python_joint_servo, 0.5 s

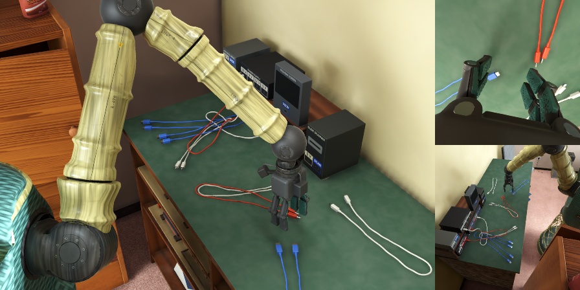R joints 141 4 -68 125 45 -42 32, 339 -675 898, -7 -7 -100, 77 -64 -1, 66. Torso joints 495. Base. Camera -583 -614 1862, 78 11 -62, 11 -99 -3
arm.servo_j([2.469, 0.073, -1.184, 2.179, 0.782, -0.739, 0.553])
arm.gripper.move(0.066)
torso.move(0.495)
base.move(0.000, 0.000, 0.000)

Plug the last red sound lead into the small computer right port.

arm.servo_j([2.409, 0.015, -1.051, 2.088, 0.800, -0.746, 0.563])
